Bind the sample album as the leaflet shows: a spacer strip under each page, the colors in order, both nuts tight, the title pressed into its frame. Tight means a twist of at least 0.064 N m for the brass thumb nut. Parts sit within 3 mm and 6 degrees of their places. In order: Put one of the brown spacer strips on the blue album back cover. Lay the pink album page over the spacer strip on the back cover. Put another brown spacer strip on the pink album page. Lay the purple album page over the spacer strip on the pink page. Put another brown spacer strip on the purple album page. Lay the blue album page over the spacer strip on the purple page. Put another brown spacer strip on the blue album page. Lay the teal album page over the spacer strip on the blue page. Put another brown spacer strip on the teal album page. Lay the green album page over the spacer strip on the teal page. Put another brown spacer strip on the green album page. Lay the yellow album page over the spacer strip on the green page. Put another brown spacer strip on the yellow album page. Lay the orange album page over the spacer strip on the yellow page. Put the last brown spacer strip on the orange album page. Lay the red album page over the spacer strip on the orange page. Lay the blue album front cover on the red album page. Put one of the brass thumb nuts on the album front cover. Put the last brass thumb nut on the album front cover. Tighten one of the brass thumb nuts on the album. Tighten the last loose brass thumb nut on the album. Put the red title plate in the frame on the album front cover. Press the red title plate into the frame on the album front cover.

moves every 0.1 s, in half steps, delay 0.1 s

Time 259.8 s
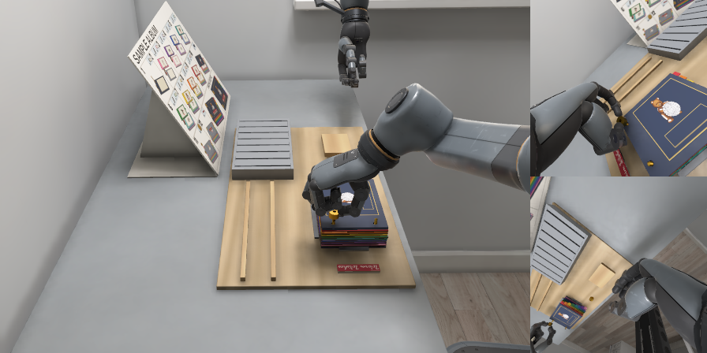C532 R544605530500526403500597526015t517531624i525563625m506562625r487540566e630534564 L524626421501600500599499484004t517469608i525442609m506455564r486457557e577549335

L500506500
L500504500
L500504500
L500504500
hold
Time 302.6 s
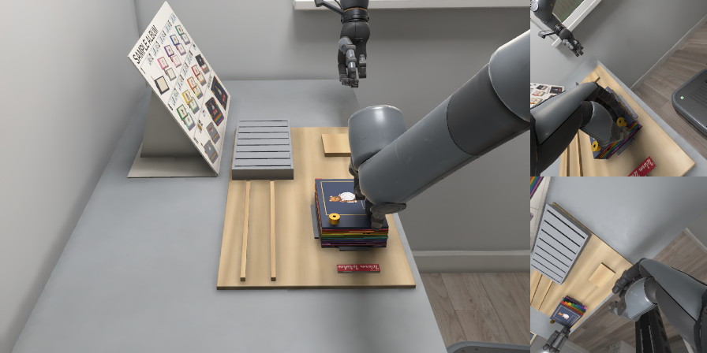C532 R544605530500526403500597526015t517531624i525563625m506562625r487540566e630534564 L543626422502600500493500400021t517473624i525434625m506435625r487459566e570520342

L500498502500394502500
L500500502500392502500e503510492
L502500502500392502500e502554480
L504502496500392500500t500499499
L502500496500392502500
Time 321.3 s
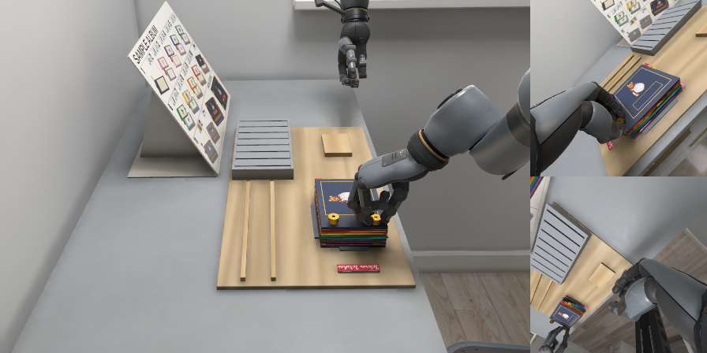C532 R544605530500526403500597526015t517531624i525563625m506562625r487540566e630534564 L543627423501600500596499471008t517466623i525441624m506441624r487460559e569527343

L500500500500594500500
L500498500502594498500
L500498500502594498500t501482493r500499499
L498498502502594500500
L498498502500594500500e471474545
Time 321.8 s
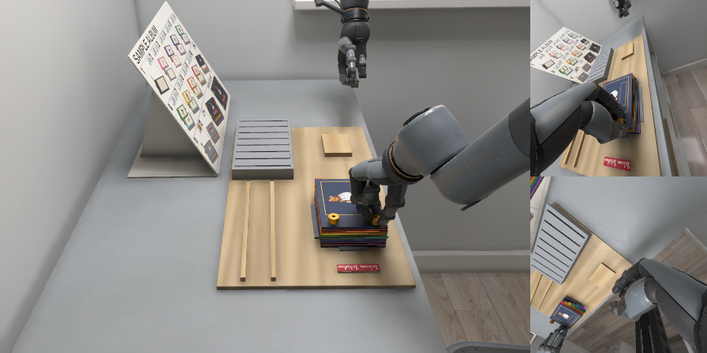C532 R544605530500526403500597526015t517531624i525563625m506562625r487540566e630534564 L543627422501600500539500408008t517466623i525441624m506441624r487458557e574520337

L498498502500594500500
L500498502500594498500e467510545
L500498502500594498500e470532537
L500500502498578500500
L500500502498560500500
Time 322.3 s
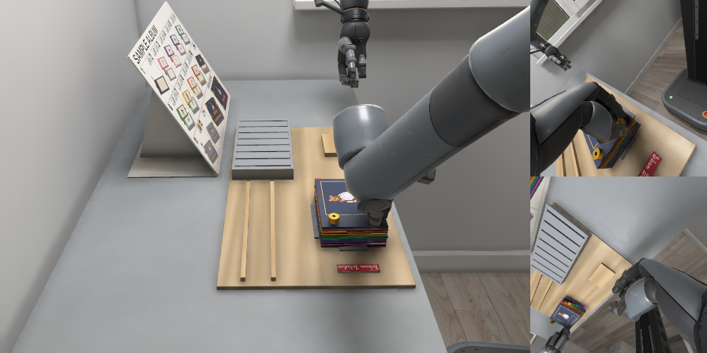C532 R544606530500526403501597526015t517531624i525563625m506562625r487540566e630534564 L543627422501600501456501410008t517466623i525441624m506441624r487458557e567520348

L500498502498552500500
L500500502500548498500
L500500504500548498500
L500498502500548500500
L502498502500548500500
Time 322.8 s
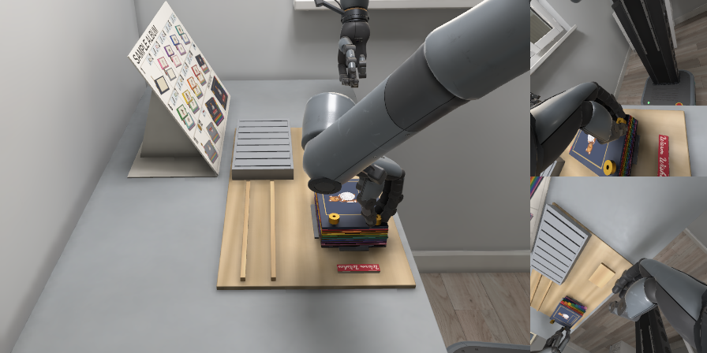C532 R544605530500526403500597526015t517531624i525563625m506562625r487540566e630534564 L543627422502600500419502441008t518466623i525441624m506442624r487458557e561523358

L502500502498548500500
L502500502498548502500
L502498500500548502500
L502498500500548500500
L502498500498546500500e493512529
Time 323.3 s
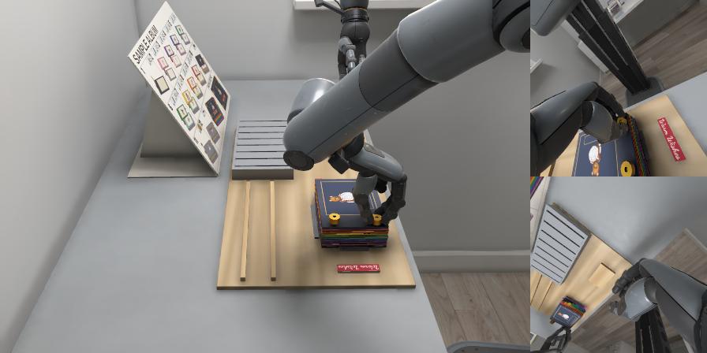C532 R544606530500526403501597526015t517531624i525563625m506562625r487540566e630534564 L543627422501600500402501482008t518466623i525439624m506443623r487458557e558524368

L502500500498530500500
L502500498500512500500t498482494i499510496m500506497r500499500
hold
hold
hold
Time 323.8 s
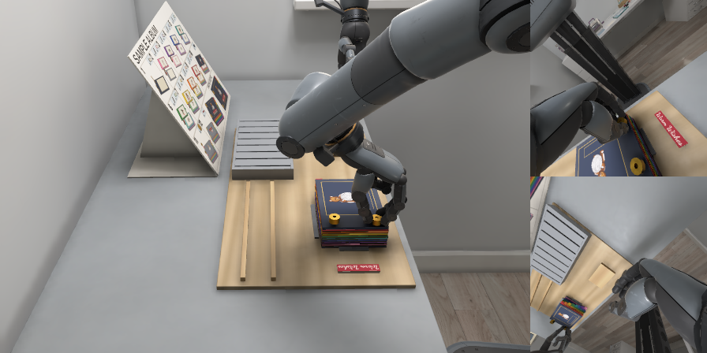C532 R544606530500526403500597526015t517531624i525563625m506562625r487540566e630534564 L543627422501600500400501500008t519466623i525439624m506444623r486457557e557526372

hold
Lt498489496i500506498m500503498
L502498498t500498500i500501500m500501500
Lt500501500i500499500m500499500
Lt500501500i500499500m500498500
Lt500501500i500498500m500498500
Lt500502500i500497500m500497500
Lt500503500m500497500
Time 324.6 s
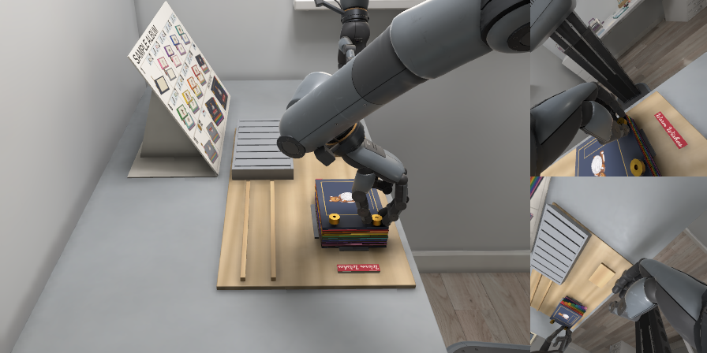C532 R544605530500526403500597526015t517531624i525563625m506562625r487540566e630534564 L543626422501600500400501500013t519469624i525437624m506441624r486457557e557526372

Lt500503499i500499500
Lt499502499m500497500r500501502
Lt499501500m500497501r500501505
Lt498500500i500499500m500497501r500501505
Lr500501505
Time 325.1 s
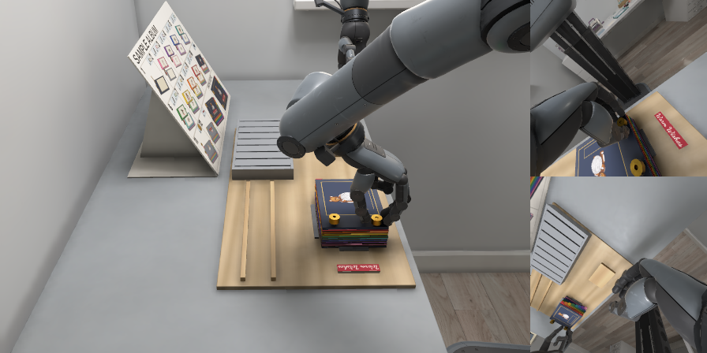C532 R544605530500526403500597526015t517531624i525563625m506562625r487540566e630534564 L543626422501600500400501500019t518472623i525436624m506437624r487458560e557526372

Lt499500500m500498500r500501505
Lm500499500r500501504
Lr500501503
hold
hold
L500472500r500500501
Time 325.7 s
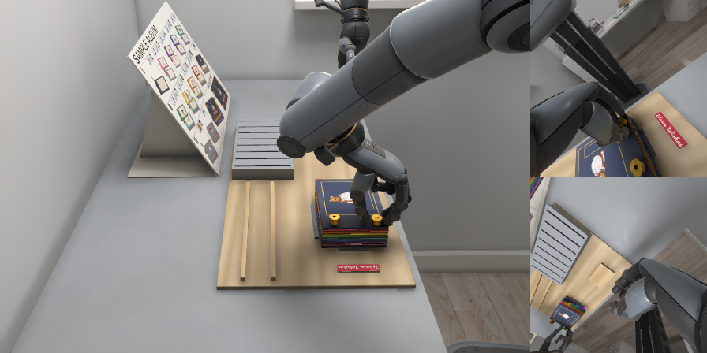C532 R544605530500526403500597526015t517531624i525563625m506562625r487540566e630534564 L543626422501600500400501500021t517472623i525435624m506435624r487460566e557526372

L500446500500496500500
L496446500500468500500
L492466499500438500500
L486484499500420500500
L484496498502412500500
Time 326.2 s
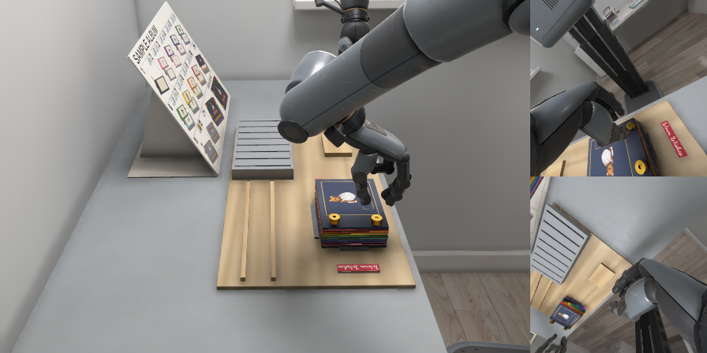C532 R544605530500526403500597526015t517531624i525563625m506562625r487540566e630534564 L542617422501600499403501477021t517472623i525435624m506435624r487460567e560520365

L484500500502410500500e526492436
L486500501500410500500e528488442
L486500501500410500500e532486443
L486502499502410500500e533486447
L486500499502410502500
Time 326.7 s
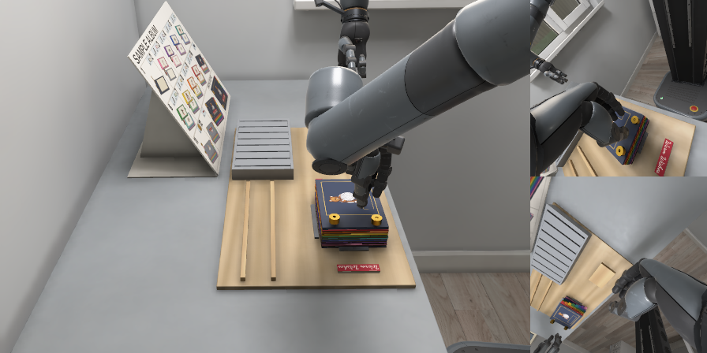C532 R544605530500526403500597526015t517531624i525563625m506562625r487540566e630534564 L538616423502600499452500412021t517472623i525435624m506435624r487460567e567517349

L486500499502410502500
L486500501502412502500
L486500501500412502500
L486500503500410500500
L486500503502410500500
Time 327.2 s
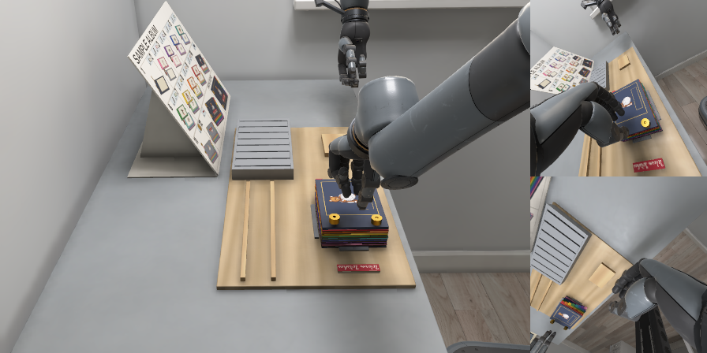C532 R544605530500526403500597526015t517531624i525563625m506562625r487540566e630534564 L534616422502600499533499405021t517472623i525435624m506435624r487460567e573510343

L484500500502410502500e490462543
L484500498500412502500e486486535
L486502497498412502500e482516518
L486502499496410502500e475544510
L488502499496410500500e471560509
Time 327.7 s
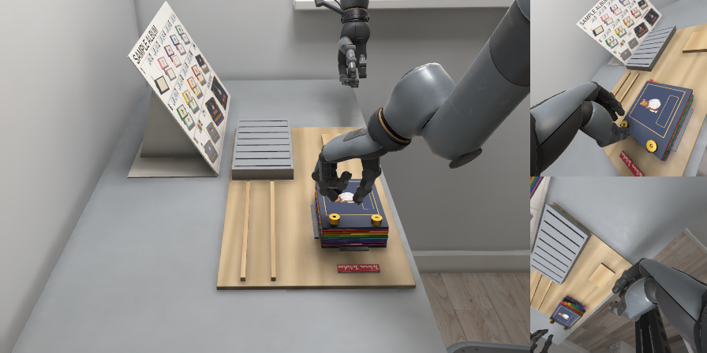C532 R544605530500526403500597526015t517531624i525563625m506562625r487540566e630534564 L529616423502600502592499461021t517472623i525435624m506435624r487460567e570504351

L488502499498410500500e469548527
L488502501498410500500e467530553
L488506503498416502500e468522563
L492524503498442502500e473528554
L498544502498470500500e480534536
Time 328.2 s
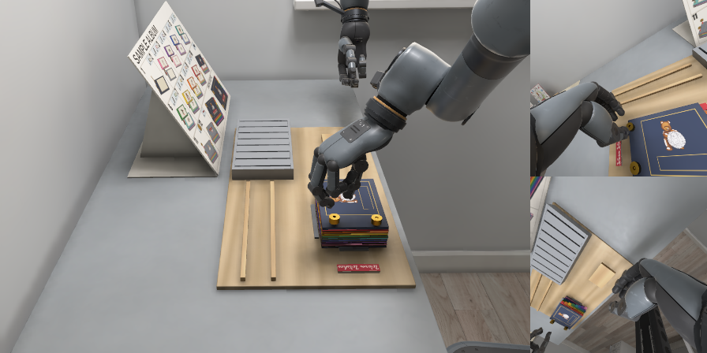C532 R544605530500526403500597526015t517531624i525563625m506562625r487540566e630534564 L526617422502600501591498541021t517472623i525435624m506435624r487460567e562515359

L500534500498488500500
hold
L500500500
hold
hold
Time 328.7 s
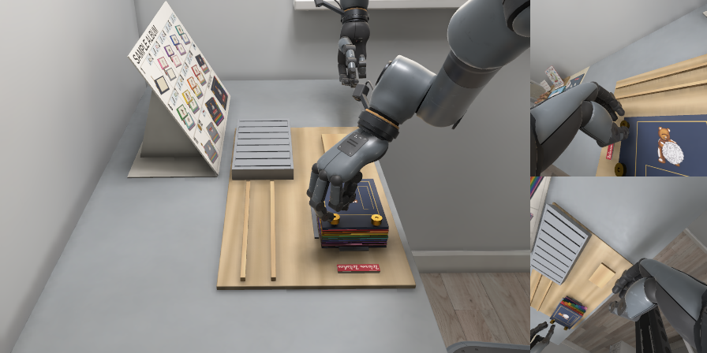C532 R544605530500526403500597526015t517531624i525563625m506562625r487540566e630534564 L525623422502600500584499554021t517472623i525435624m506435624r487460567e560520365

hold
hold
L500508498
L502514498502500500500
L502518498
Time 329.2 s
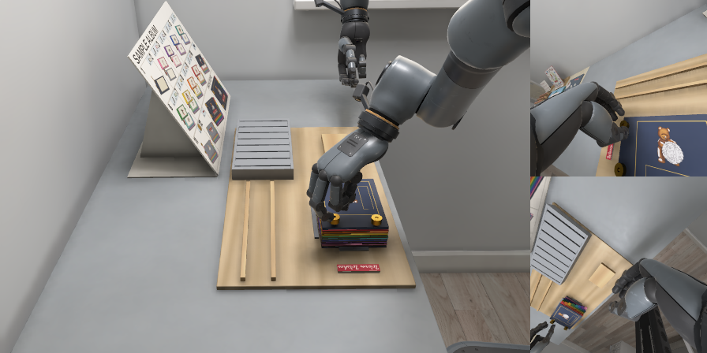C532 R544605530500526403500597526015t517531624i525563625m506562625r487540566e630534564 L525623422502600500585499553021t517472623i525435624m506435624r487460567e560520365

L500516500
L500510500
Lt500498500i500501500m500502500
Lt500496500i500504500m500505500
Lt500496500
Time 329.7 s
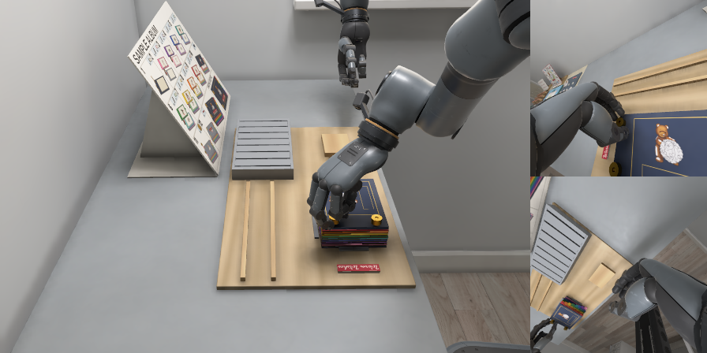C532 R544605530500526403500597526015t517531624i525563625m506562625r487540566e630534564 L526627422502600500585499553021t517472623i525435624m506435624r487460567e559523365

Lt500496500i500504500m500505500
Lt500496500i500504500m500505500
Lt500501500i500504500m500505500
Li500502500m500499500
Lt500496499m500502499r500500499
Lt501490498i500501499m500503498r500500497
Li500503499m500505498
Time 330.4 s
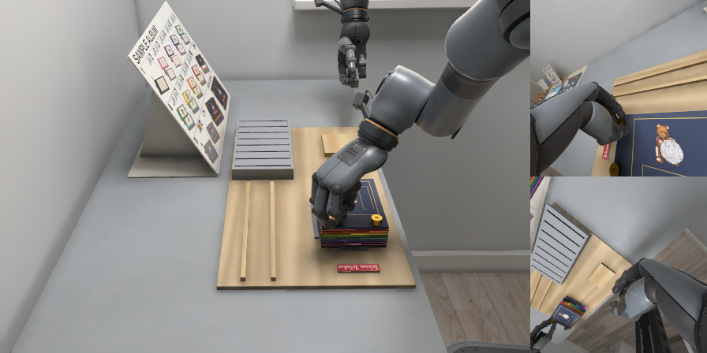C532 R544605530500526403500597526015t517531624i525563625m506562625r487540566e630534564 L525627422501600500585499553013t517469624i525440625m506441625r487460567e559523365

Lt501493498m500504498r500500497
Li500504499r500500497
Lt500493498m500505498r500500497
Lr500500497
Lr500500497
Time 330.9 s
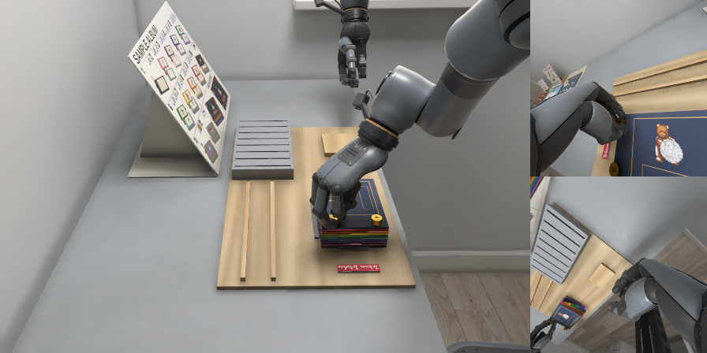C532 R544605530500526403500597526015t517531624i525563625m506562625r487540566e630534564 L526627422501600500585499553010t517467623i525440624m506441624r487460562e559523365

L500500500500504500500t501492498
L500500500500520500500r500499497
L502498498500542500500i500504499e510484477
L502500500500568500500t501491498
L502500500500588500500i500505498r500499499e527496430
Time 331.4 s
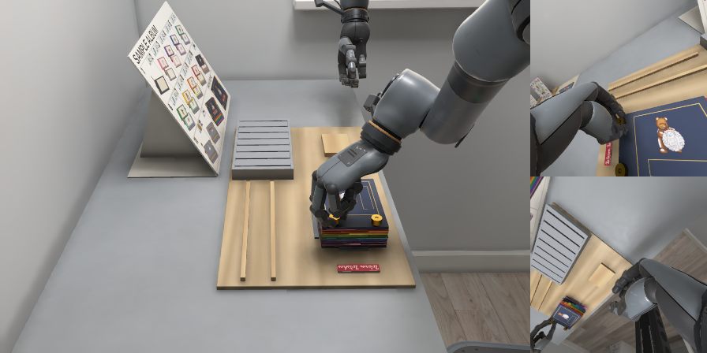C532 R544606530500526403500597526015t517531624i525563625m506562625r487540566e630534564 L526627422501600500594499533010t517467623i525440625m506442624r487459558e560521362

L502500500500596500500t500490497m500505498e535512415
L502500498500598500500r500499499
L500500498502598500500
L500500498502598500500
L500498498502596500500
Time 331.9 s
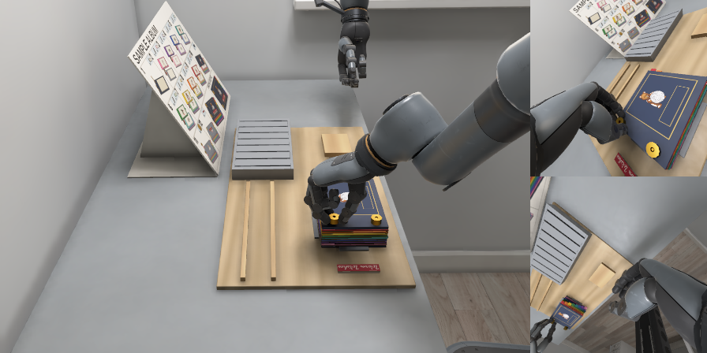C532 R544605530500526403500597526015t517531624i525563625m506562625r487540566e629534564 L526627422501600500585499447009t517467623i525440624m506442625r486458556e568521345

L498498500502598500500
L498498500500598498500
L500498500500598498500e478500536
L500498500500598498500
L500498500500598498500e472530543
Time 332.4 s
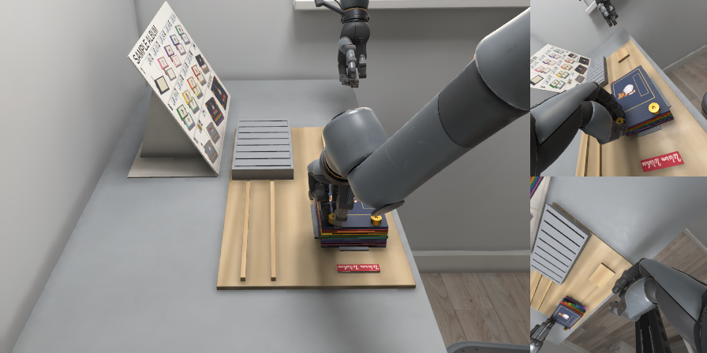C532 R544606530500526403501597526015t517531624i525563625m506562625r487540566e630534564 L526627422501600500510500401009t517467623i525440624m506441625r486458556e567519347

L498498500500596500500
L500500500498596500500e470536561
L500500502498598500500e471540569
L500498502498598498500
L500498502498596498500
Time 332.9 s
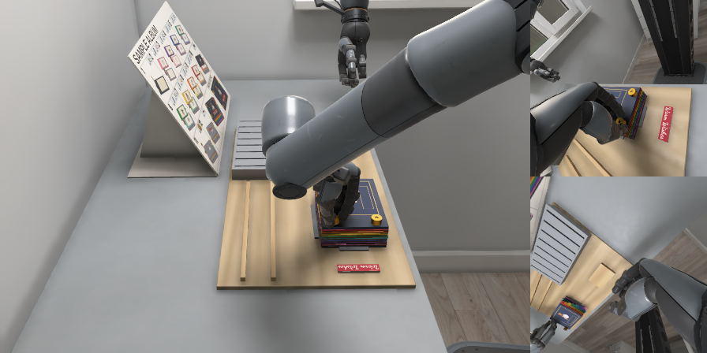C532 R544606530500526403500597526015t517531624i525563625m506562625r487540566e630534564 L526627422501600500427501431009t517467623i525440624m506442625r486458556e560527362

L500500502500596500500
L502500502500596500500
Re502500500 L502498502498594500500e496520562
L502498502498578500500
L502500502498556500500t500493498i500503499m500504498
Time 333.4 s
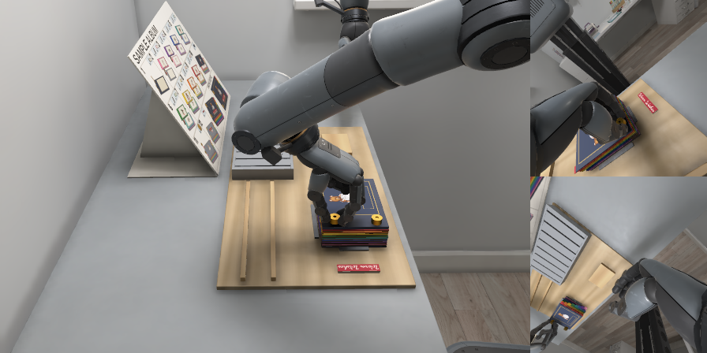C532 R544606530500526403501597526015t517531624i525563625m506562625r487540566e630534564 L525626422502600500401502512009t517467623i525441624m506442624r486458556e556533381

L502498502500530500500t500497500i500501500m500501500
Lt500501500i500499500m500499500
Lt500501500i500499500m500498500
Lt500501500i500498500m500497500
Lt500502500i500497500m500497500
